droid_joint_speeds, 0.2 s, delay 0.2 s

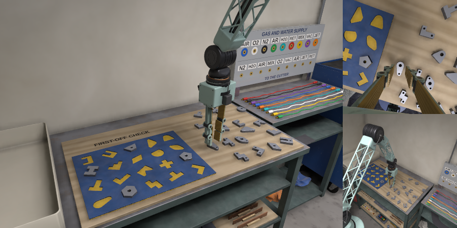R joints 84 40 111 0 29 -2, 106 -712 921, 0 0 -100, -99 -14 0, 42. Torso joints 154. Base. Camera 714 -21 1485, -45 -77 -45, -86 51 0

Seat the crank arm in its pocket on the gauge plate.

[0.00, 0.05, 0.00, 0.00, -0.05, 0.00, 0.76, 0.000, 0.000, 0.000, 0.00]
